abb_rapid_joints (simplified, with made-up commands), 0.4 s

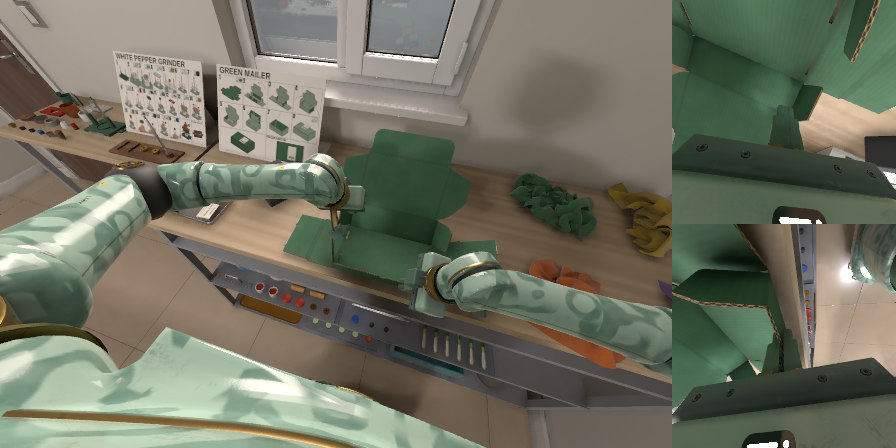R joints 63 39 -90 122 63 -77 18, 385 -64 53, 29 33 -90, -95 1 -30, 3. L joints 69 37 -82 107 65 -79 100, 527 102 109, 50 -21 -84, 0 97 -25, 0. Torso joints 383. Base. Head 17 52. Camera 123 22 563, 59 18 -78, 29 -96 0
T_ROB_R: MoveAbsJ [62.7,39.1,-90.0,122.4,63.3,-77.3,17.7], v10, fine, tool0;
T_ROB_R: g_MoveTo 2.7;
T_ROB_L: MoveAbsJ [69.1,36.8,-81.6,107.1,65.2,-78.7,100.4], v10, fine, tool0;
T_ROB_L: g_MoveTo 0.0;
Set_torso [382.6];
Set_base [0.0,0.0,0.0];
Set_head [17.2,51.5];

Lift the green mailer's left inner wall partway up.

T_ROB_R: MoveAbsJ [62.7,39.2,-89.9,122.4,63.3,-77.0,17.5], v10, fine, tool0;
T_ROB_R: g_MoveTo 0.0;
T_ROB_L: MoveAbsJ [68.3,48.1,-81.3,112.3,66.5,-72.1,93.6], v200, fine, tool0;
T_ROB_L: g_MoveTo 0.2;
Set_base [0.0,0.1,0.0];
Set_head [17.0,51.5];
